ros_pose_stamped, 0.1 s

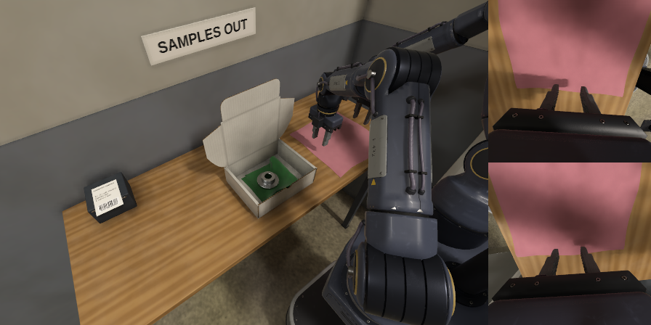R 481 -363 59, 0 0 -100, 100 -6 0, 42. L 494 -142 58, 0 -1 -100, -100 5 0, 42. Base. Camera 89 444 650, 59 -36 -73, -57 -82 -5
right_pose: {position: {x: 0.4814, y: -0.3629, z: 0.0592}, orientation: {x: 0.727, y: 0.687, z: 0.001, w: 0.001}}
right_gripper: {position: 0.0423}
left_pose: {position: {x: 0.4943, y: -0.1424, z: 0.0583}, orientation: {x: 0.688, y: -0.726, z: 0.001, w: 0.002}}
left_gripper: {position: 0.0423}
base: {forward: 0.0000, left: 0.0000, turn_left: 0.000}

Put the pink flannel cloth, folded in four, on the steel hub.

right_pose: {position: {x: 0.4814, y: -0.3640, z: 0.0340}, orientation: {x: 0.727, y: 0.687, z: -0.002, w: 0.004}}
left_pose: {position: {x: 0.4941, y: -0.1417, z: 0.0334}, orientation: {x: 0.688, y: -0.726, z: -0.003, w: 0.000}}
